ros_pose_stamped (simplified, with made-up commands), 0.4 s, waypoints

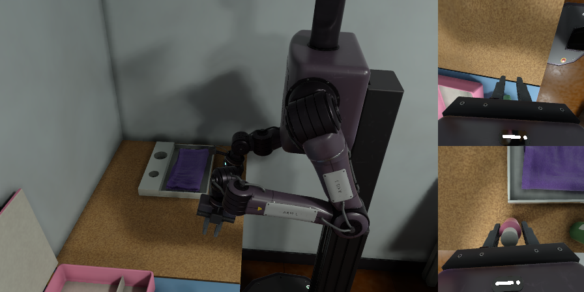R 324 -119 61, 29 5 -96, 17 -99 0, 45. L 313 184 140, 21 1 -98, -97 -8 -21, 24. Base. Camera 155 988 993, 14 -82 -55, -99 -17 1
right_pose: {position: {x: 0.3237, y: -0.1189, z: 0.0615}, orientation: {x: -0.985, y: -0.083, z: -0.149, w: 0.012}}
right_gripper: {position: 0.0451}
left_pose: {position: {x: 0.3127, y: 0.1841, z: 0.1398}, orientation: {x: -0.730, y: 0.675, z: -0.073, w: 0.076}}
left_gripper: {position: 0.0238}
base: {forward: 0.0000, left: 0.0000, turn_left: 0.000}

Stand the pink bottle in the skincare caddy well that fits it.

right_pose: {position: {x: 0.3237, y: -0.1192, z: 0.0616}, orientation: {x: -0.985, y: -0.084, z: -0.150, w: 0.011}}
right_gripper: {position: 0.0319}
left_pose: {position: {x: 0.3126, y: 0.1839, z: 0.1398}, orientation: {x: -0.730, y: 0.675, z: -0.073, w: 0.076}}
base: {forward: -0.0001, left: -0.0001, turn_left: 0.000}
